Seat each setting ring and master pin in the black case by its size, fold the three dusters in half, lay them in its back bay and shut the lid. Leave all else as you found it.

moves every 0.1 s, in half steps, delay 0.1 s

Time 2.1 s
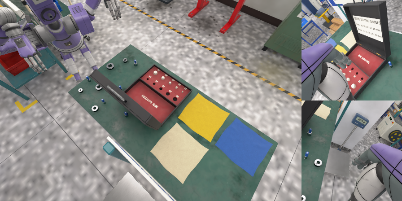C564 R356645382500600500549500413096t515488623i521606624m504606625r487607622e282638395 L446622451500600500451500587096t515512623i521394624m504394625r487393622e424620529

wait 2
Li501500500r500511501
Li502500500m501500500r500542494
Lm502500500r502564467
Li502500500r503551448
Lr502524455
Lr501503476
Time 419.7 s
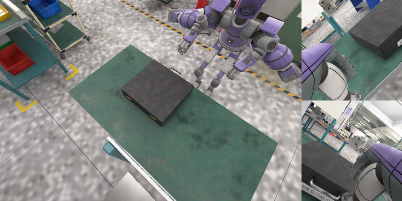C564 R557684437466586462443449436032t515523625i521570626m504570625r487571621e547679531 L624680386488599492582514556026t515474624i521433625m504433625r487432622e710677385

hold
hold
hold
hold
hold
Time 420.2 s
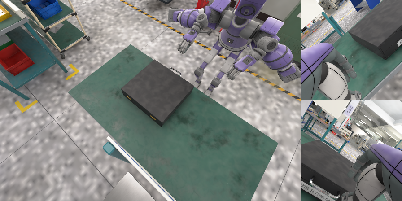C564 R557683438466586462443449436032t515523625i521570626m504570625r487571621e547679531 L624680386488599492582514556026t515474624i521433625m504433625r487432622e710677385

hold
hold
hold
hold
hold
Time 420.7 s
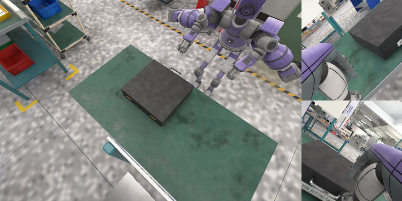C564 R557683438466586462443449436032t515523625i521570626m504570625r487571621e547679531 L624680386488599492582514556026t515474624i521433625m504433625r487432622e710677385

done
